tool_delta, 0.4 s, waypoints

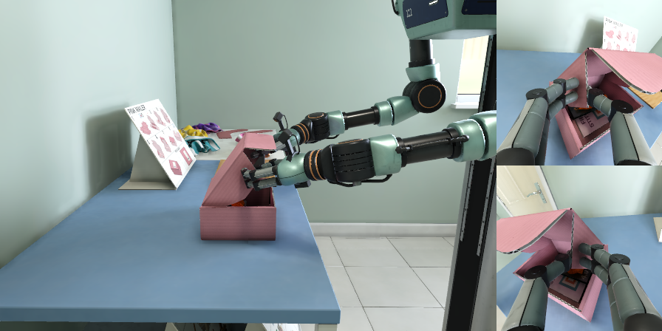R 14 221 1006, -83 26 -49, -45 21 87, 1, tips 0 -12 146, 12 7 146, -12 7 146. L 6 217 790, -79 26 55, 52 -21 83, 2, tips 0 10 146, 12 -8 146, -12 -9 146. Base. Camera 373, 0 24 97, 100 0 0

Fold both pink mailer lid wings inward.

R462497499503526485499t500517491i500487495m500491496 L460501500497525516498t500484492i500510497m500512497 B500500500
